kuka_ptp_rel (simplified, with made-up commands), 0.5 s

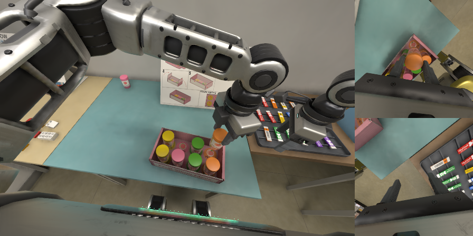R joints 100 79 -108 125 87 -82 -18, 339 -318 127, 0 0 -100, 90 -43 0, 73. L joints 103 -6 -99 96 102 -79 28, 311 -107 170, 0 1 -100, -95 -32 0, 46. Torso joints 417. Base. Head 6 52. Camera 115 8 483, 61 6 -79, 10 -99 0

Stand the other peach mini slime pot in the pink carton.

R: PTP_REL {A1 0.05, A2 0.03, A3 0.03, A4 0.03, A5 0.04, A6 -0.05, A7 0.00}
L: PTP_REL {A1 -5.58, A2 -1.43, A3 -5.98, A4 -0.70, A5 -5.95, A6 5.04, A7 1.65}
L: GRIP(43.0)
